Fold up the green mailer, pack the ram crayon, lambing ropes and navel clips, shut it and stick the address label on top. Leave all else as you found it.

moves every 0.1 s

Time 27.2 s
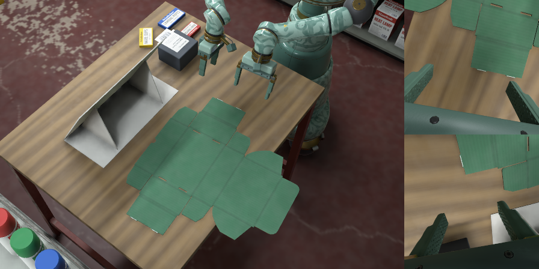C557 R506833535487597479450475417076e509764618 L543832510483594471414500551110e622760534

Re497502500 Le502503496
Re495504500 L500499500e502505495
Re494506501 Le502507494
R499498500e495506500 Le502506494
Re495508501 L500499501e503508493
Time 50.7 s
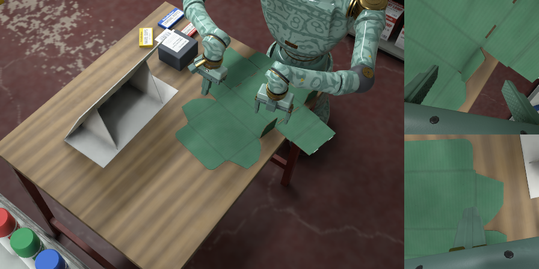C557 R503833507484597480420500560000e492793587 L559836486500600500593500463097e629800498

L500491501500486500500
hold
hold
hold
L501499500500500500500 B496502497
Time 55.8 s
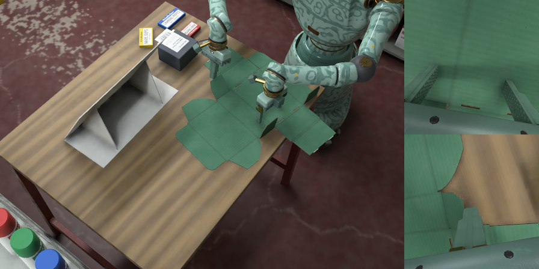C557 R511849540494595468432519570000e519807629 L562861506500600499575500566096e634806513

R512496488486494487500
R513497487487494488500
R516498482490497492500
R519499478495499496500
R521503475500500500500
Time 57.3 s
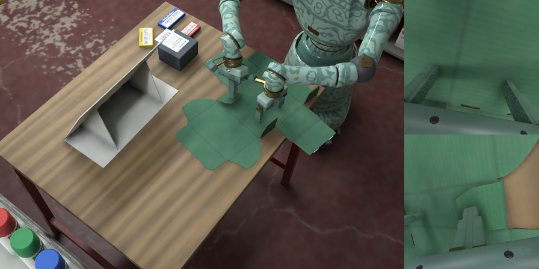C557 R529852521504591459432532565000e530810615 L562861506500600500575500566096e634806512

R486464520507503506500e488473506
R488464520508503507500
R490467520508503507500
R493479513
hold
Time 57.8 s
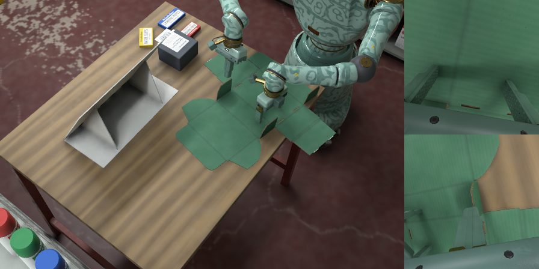C557 R524835530492595469432517571000e526798618 L562861506500600500575500566096e634806513

R499500501501500500500
hold
hold
hold
R509504524508500498500
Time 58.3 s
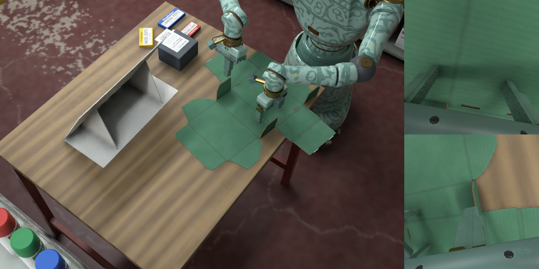C557 R524835531492595470432517571000e526798618 L562861506500600500575500566096e634806513

R519508550515501496500
R523511561517501495500
R524513560516501495500
R526518557513501496500
R527522554510501497500
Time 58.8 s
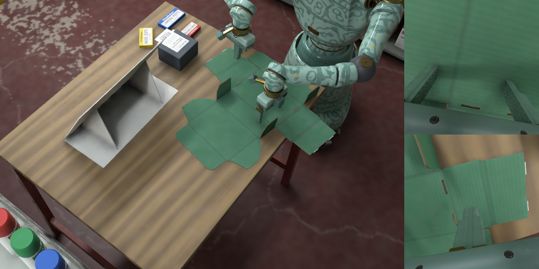C557 R535841559498600494434503575000e516797631 L562861506500600500575500566096e634806513

R528526550506501498500
R529529545504500498500
R525531538
R519531528
R512528516
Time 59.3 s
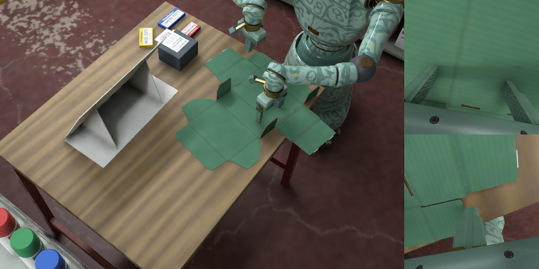C557 R548856580499600500434500575000e511803642 L562861506500600500575500566096e634806513

R505523505
R501514500
hold
hold
R504503497502500501500
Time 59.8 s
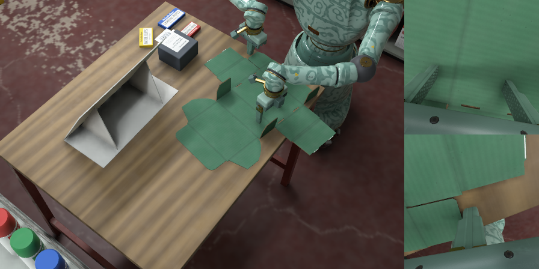C557 R549861582500600500434500575000e512806643 L562861506500600500575500566096e634806513

R506501494503500503500e505500485
R506501493e505501488
R503500495
R502495496
R503488495499500499500
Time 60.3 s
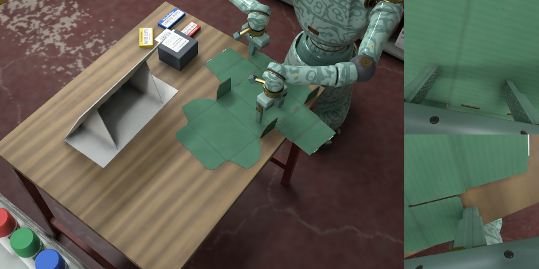C557 R551861581497600503434495575000e513805639 L562861506500600499575500566097e634806513

R504481493496500497500
R506478491493501494500
R507481490489501491500
R508485489486500489500
R507490489485500487500
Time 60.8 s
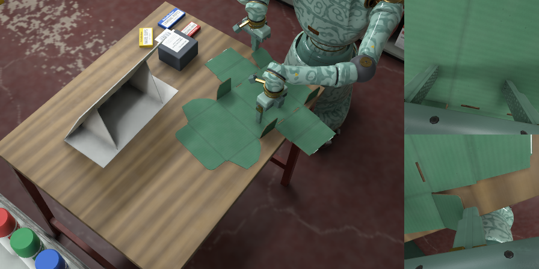C557 R554851578508599490434512574000e511804644 L562861506500600499575500566097e634806513

R507493489485500487500
R508495489486500487500e499527521
R509494489486500488500
R512496485490500492500
R517498479494500495500
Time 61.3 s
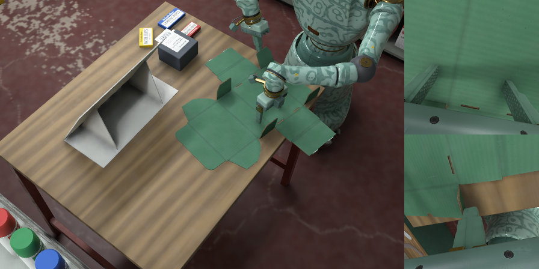C557 R558848572528591468440542568000e511815652 L562861506500600499575500566096e634806512

R521502476498500498500
R520507476
R519513478498500499500
R518518480496500497500
R516522481494500495500
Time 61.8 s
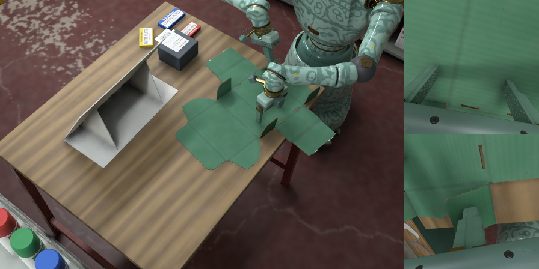C557 R569852560531588464442547566000e516820641 L562861506500600499575500566096e634806513

R515522483493500495500
R509514490496500496500
R502503497499500499500
R493488506502500502500
R487473514505500505500
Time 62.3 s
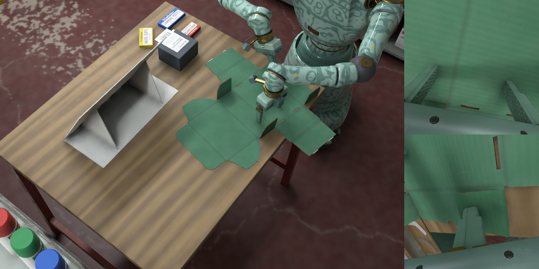C557 R572856557534585460444552564000e518825640 L562861506500600500575500566097e634806513

R483465519507500505500
R481464520507500505500e487464503
R480465521507500506500e488465506
R482468520506500505500
R488479512504500503500
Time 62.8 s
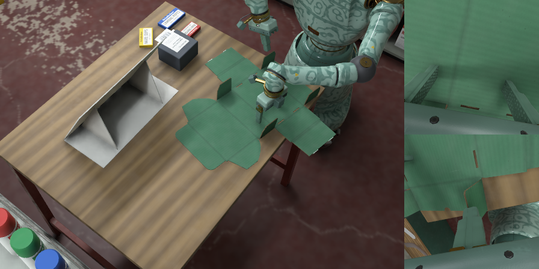C557 R563838567526592470439539569000e512807643 L562861506500600500575500566097e634806512

hold
hold
R500500500501500500500
hold
hold
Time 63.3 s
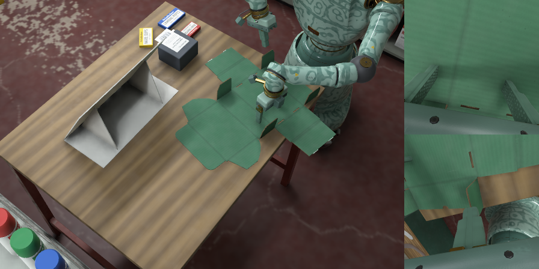C557 R562836568525593472439537570000e511804643 L562861506500600500575500566097e634806512

hold
hold
R499500499
R498501499
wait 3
R507501504500486506540
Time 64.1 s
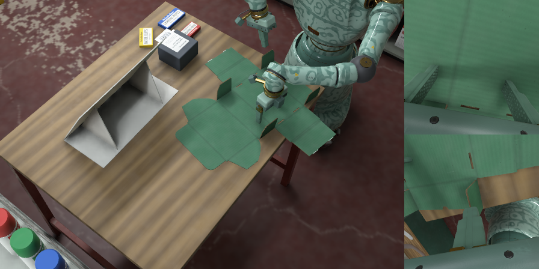C557 R561836568525593472439537570000e511804643 L562861506500600500575500566097e634806512

R514502508501472511540
R517502510502467513540
R516502510502466514520
R516502510501466514500e509495480
R516502510501467513500e510497481
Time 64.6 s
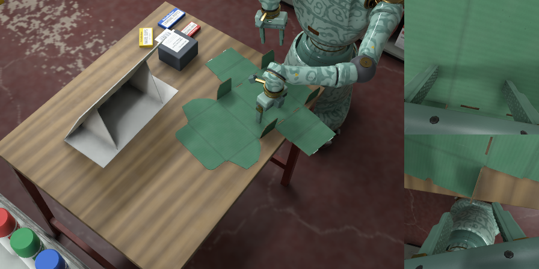C557 R569837573514598485405518524060e515801634 L562861506500600500575500566097e634806512

R515503510502467513500e510495481
R515502509502467513500e511492480
R515502508501466514500e512492479
R515502508501467514500e513493480
R515502508502467513500e514494481
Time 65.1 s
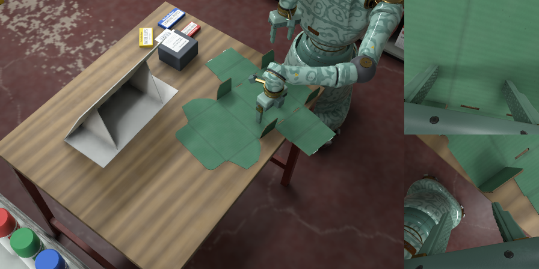C557 R578839578496599490407493464060e521798624 L562861506500600500575500566097e634806512

R514505508502469512500e514498482
R509517505501479508500e510511489
R503528501500490504500e506524496
R499533499e503531502
R499532499500499500500e502531504
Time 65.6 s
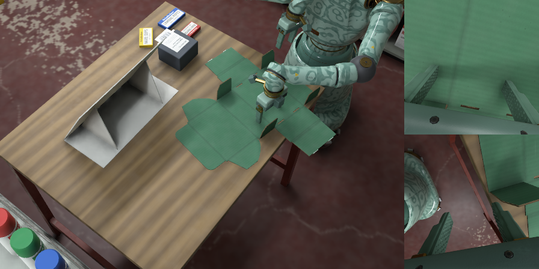C557 R581849581487598489425482436060e525805619 L562861506500600500575500566097e634806512

R499520499500500500500e502520504
hold
hold
hold
R495497495500500501500
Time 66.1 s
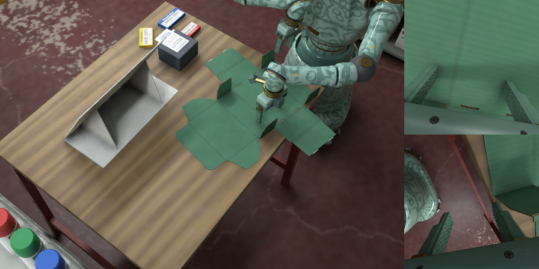C557 R581854580486598488425482436060e526810620 L562861506500600500575500566097e634806513

R491493491499500502500 L500509501
R489489489497500503500
R487487489496500504500
R482486485495500506500
R477487480494500507500e497494501
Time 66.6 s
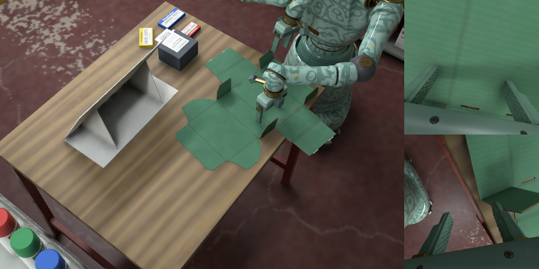C557 R576848575480597483427474437059e524805620 L561861506500600500575500566096e634806513

R474490477493500508500e497501503
R471495476493500509500e498506504
R470503475493500508500e499514506
R471508477494500507500e499520506
R474505480497501504500e499517505 L501509501
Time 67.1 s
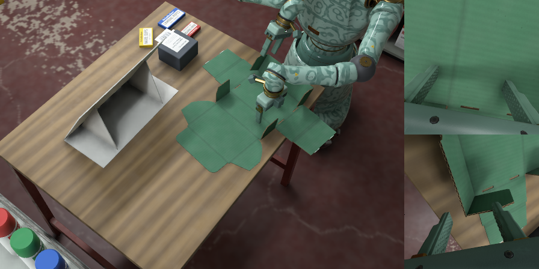C557 R563844564466589470432455442061e524807622 L561861506500600500575500566096e633806513

R480499482
R497497477503500497500
R514499473505500494500
R521504472511500488500
R520507473515500482500e526506476
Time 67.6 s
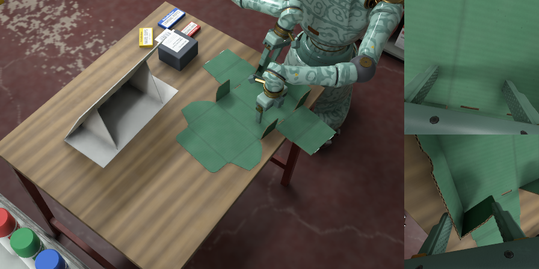C557 R563843552473594478429465439060e530808615 L561861506500600500575500566096e634806513

R518509474517500478500e529507476
R517509476517500479500e530503477
R512506484511500486500
hold
hold
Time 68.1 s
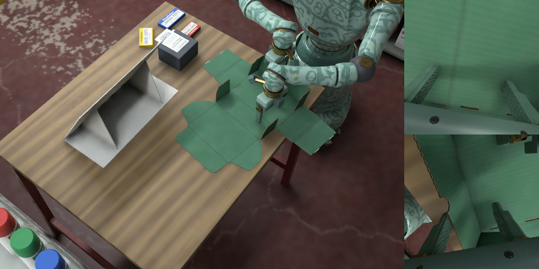C557 R570846542500600501424500435060e541809606 L561861506500600500575500566096e634806513

hold
hold
hold
hold
R503502502500500500460
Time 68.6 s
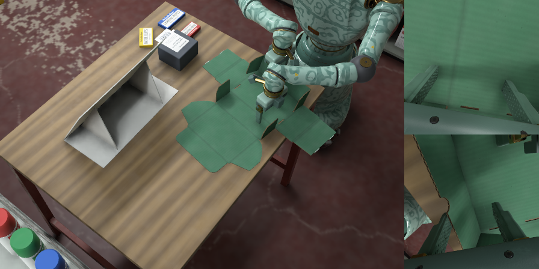C557 R570846542500600500424500435060e541809606 L561861506500600500575500566096e634806513

R506503505500500500460
R504503504500500500460
R500503501500501500478
hold
hold
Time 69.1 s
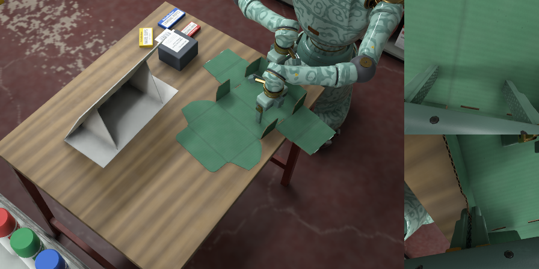C557 R572847543499600499425499434003e541810606 L561861506500600500575500566096e634806513

hold
hold
hold
R500504500501501500500 L501491501
R500506500500500500500 L501472500
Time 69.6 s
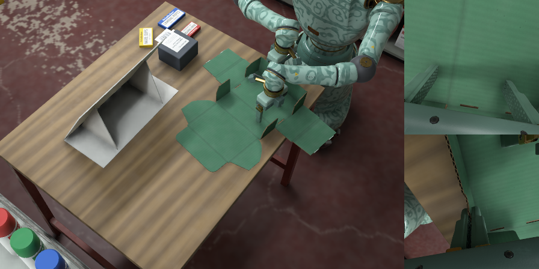C557 R572847543498600498426498433003e541810606 L562858507500600500575500566097e634806512

R500506500 L500455497
L500455492499500501500
L498470473496499504500
L496487454494498508500
L496503447493497509500
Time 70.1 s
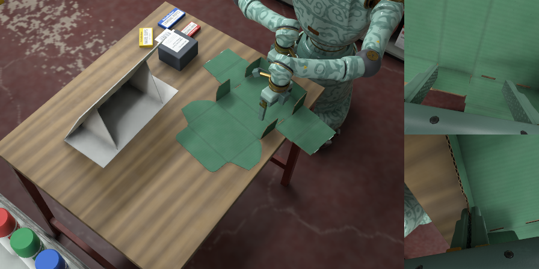C557 R572847543498600498426497433003e541810606 L561843493492600494573510567097e635797511

L496515454493498507500
L497528471495499505500
L499535488
L500525497
hold
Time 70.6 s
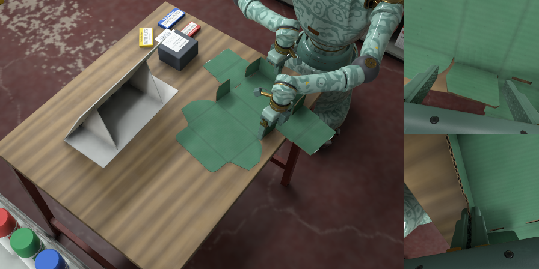C557 R572847543498600498426497433003e541810606 L560855483487598488572518568097e636805511

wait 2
L500501500
hold
L500501500
L500502499
hold
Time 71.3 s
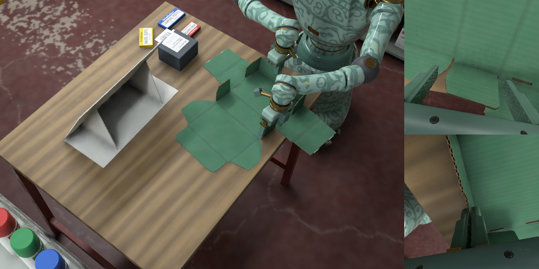C557 R572847543498600498426497433003e541810606 L560855483487598488572518568097e636805511

hold
hold
L504499506
L508498512
L510493512501500499500
L509487509503500497500
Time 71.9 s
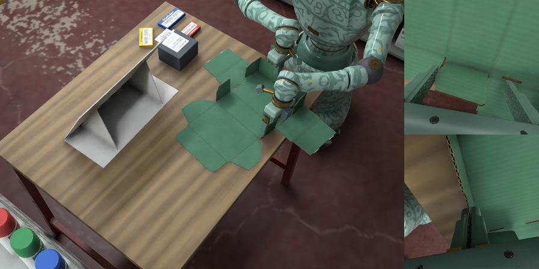C557 R572847543498600498426497433003e541810607 L562854486487598488572518568097e640805510

L510483509504500495500
L512481511506500494500
L516481514507500493500
L518482517507500493500
L520488519505500494500
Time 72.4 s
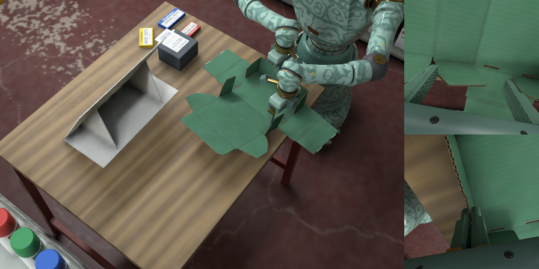C557 R572847543499600498427498431003e541810606 L569844492496600497573505569098e641798508

L522494519504500496500
L523499520
L523504520
L521510519
L517514515
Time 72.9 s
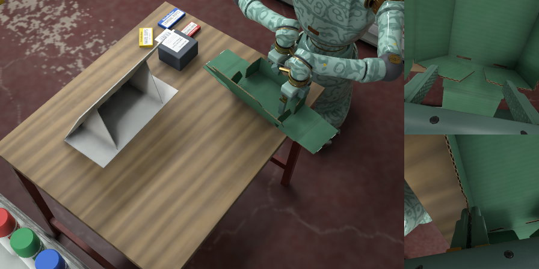C557 R572847543499600498427498431003e541810606 L579841502497600498573503569097e652796505

L511513509
hold
L501510500503500497500
hold
L500508500
L500502499502500498500
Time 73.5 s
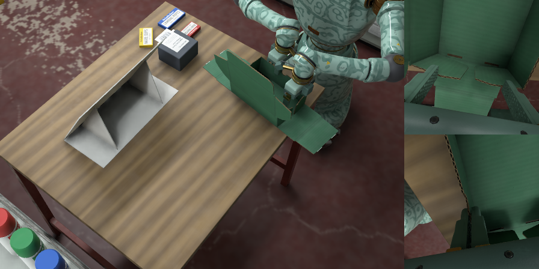C557 R572847544498600498427497431003e541810606 L582842505498600498573503569096e655797505

L499493498501500499500
L498485498501500500500
L498481499500500501500
L499489500
L499496500
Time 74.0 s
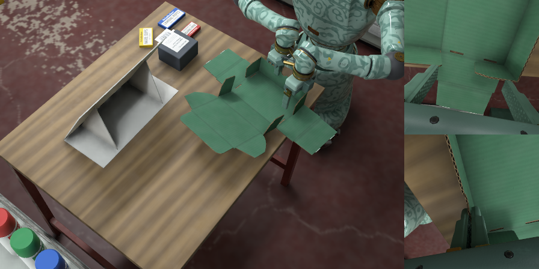C557 R572847543499600498426498432003e541810606 L581836504497600497573504569097e655793505

hold
L500500499
hold
hold
hold
L500500499
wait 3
R499506500500501500500 L486500487499500501500
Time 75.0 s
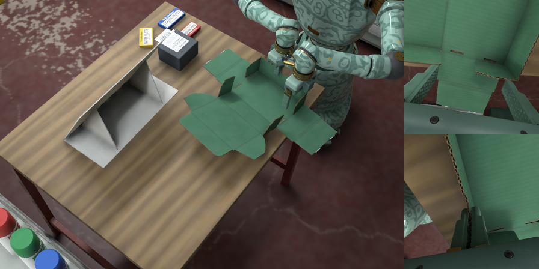C557 R572847543499600498427498432003e541810606 L582836504497600498573504569097e655793505

R500506499500500500500 L472500474498500502500
L466500468497499503500
L468502468497499503500
L473510473497500503500
L480521481
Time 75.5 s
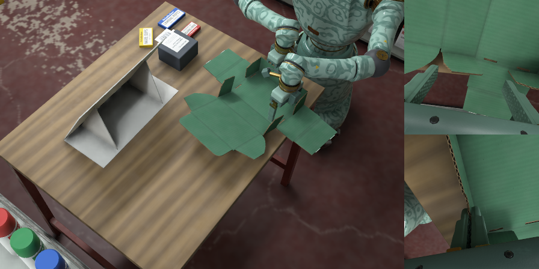C557 R572847543499600498427498432002e541810606 L567837490493600494572509569097e640795509

L490529490498500502500
L497530496
L499519499
L499507499
L500501500
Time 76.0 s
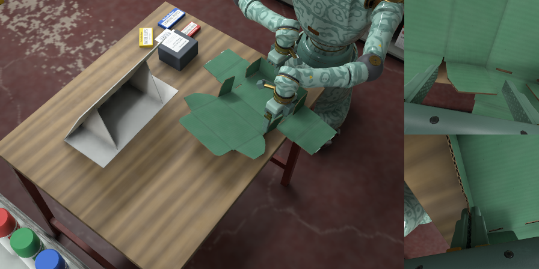C557 R572847543499600498427498432002e541810606 L564847487492599492572511569097e638801510

hold
hold
L504502503
L509502507501500499500
L514494512504500496500
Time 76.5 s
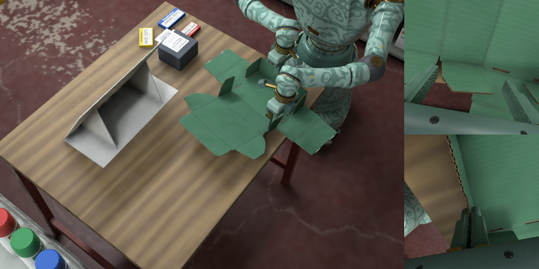C557 R572847543499600498427497432002e541810606 L566848488492599493572511569097e640802509

L516485515506500494500
L520486518506500494500
L522491519504500496500
L523497520
L523502521
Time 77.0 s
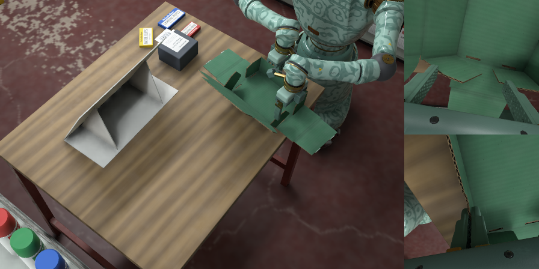C557 R572847543498600498427497432002e541810606 L576841497498600498572502569097e648797506

L521507520502500498500
L518510517
L511510510
L505507504
hold
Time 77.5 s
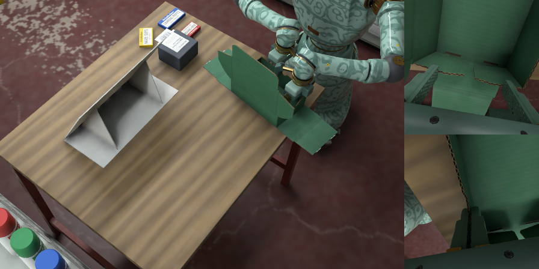C557 R573847543498600498427497431003e541810606 L582842504499600499572502569096e655797505

R498506499
L501507501501500499472
L500507500
L499507497
L496506495
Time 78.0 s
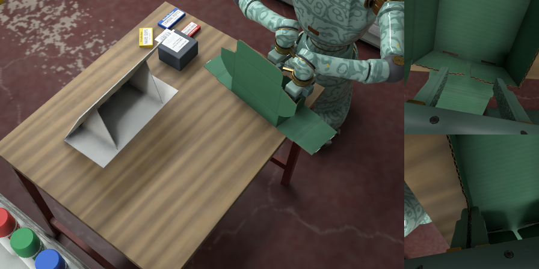C557 R572847543499600498427498432003e541810606 L583843504500600500572500569067e655797505

hold
L498507497
hold
hold
R499503499500500500528 L499508498
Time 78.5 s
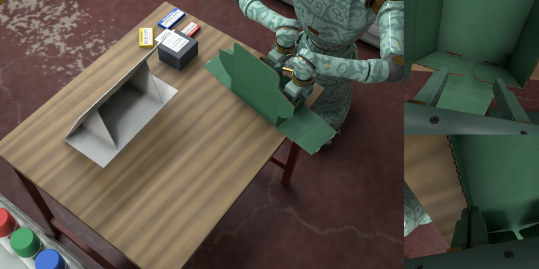C557 R572847543498600498427497432002e541810606 L582842504499600499572502569067e655797505

R500497499
R500480499
R500465499
R499473500
hold
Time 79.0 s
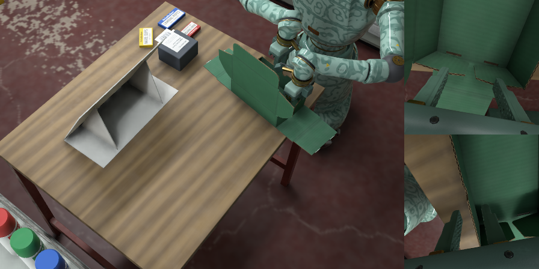C557 R573837543498600497427497432030e540802605 L582842503499600499572502569067e654797505

R499500499
hold
R496500501500502500470
R479495514501511499500e481496514
R460491527502522499500e465490528
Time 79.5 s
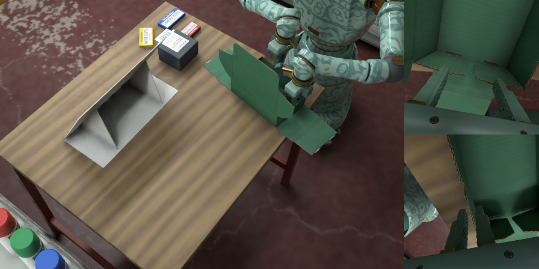C557 R569836546498600498423498437000e537801608 L582842503499600499572502569067e654797505

R450492531501530499500
R450497529501534499500
R452501525501537499500
R455503523501538499500e476494533
R456505521500538500500
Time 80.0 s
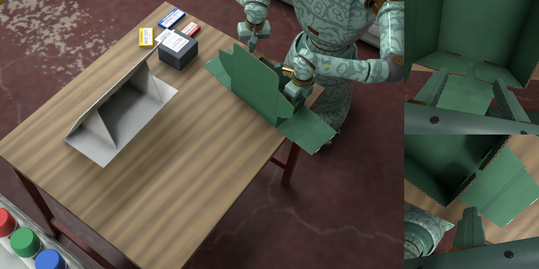C557 R544834560500600500400500493000e519795626 L582842503499600499572502569067e654797505

R457507521500537500500
R456511523500538500500
R457517524500537500500
R459529526501533500500
R464539526501527500500e490523531
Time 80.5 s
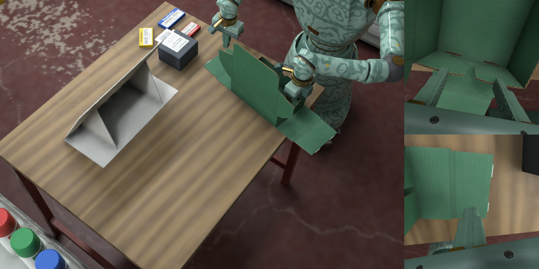C557 R522842573500600500417500556000e510796643 L582842503499600499572502569067e654797505

R472544523500521500500
R480542517500514501500
R489535509500507501500
R497526502
R500515499500500500500
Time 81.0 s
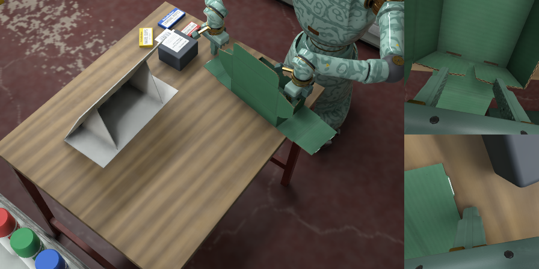C557 R513861580500600500433500574000e509808652 L582842503499600499572502569067e654797505

hold
hold
R505503494502500501500
R508502489503500502500
R508501489502500502500
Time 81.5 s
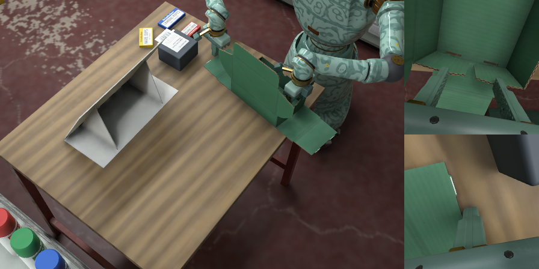C557 R514861579498600502433497574000e510807649 L582842504499600499572501569067e654797505

hold
R503495495
R504488495
R506480493498500498500
R507476491496499496500
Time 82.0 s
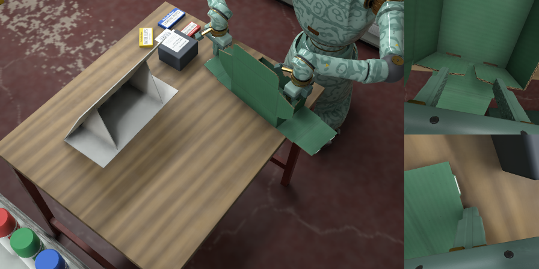C557 R515857577497600502433496574000e510804648 L582842503499600499572501569067e654797505

R510476489493499493500
R512478487490500491500
R512484486487500489500
R512490487486500487500
R512494487485499486500
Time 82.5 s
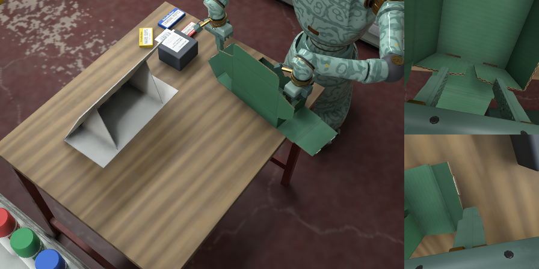C557 R519847573513598485434520573000e508804652 L582842503499600499572501569067e654797505

R513497486485499486500
R516501482486500487500
R518505481488500489500
R516512483492500492500
R511519489496500496500
